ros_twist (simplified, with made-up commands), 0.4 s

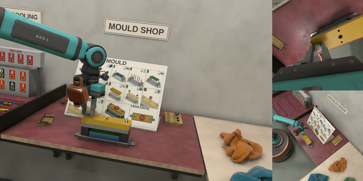R 543 -253 106, 0 0 -100, 13 -99 0, 27. Base. Camera -194 -816 444, 87 43 -24, 47 -88 11

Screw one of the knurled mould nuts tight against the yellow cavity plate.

twist: {linear: {x: -0.001, y: -0.001, z: 0.000}, angular: {x: -0.01, y: 0.01, z: -0.35}}
gripper: {position: 0.000}
cmd_vel: {linear: {x: 0.000, y: 0.000}, angular: {z: 0.000}}
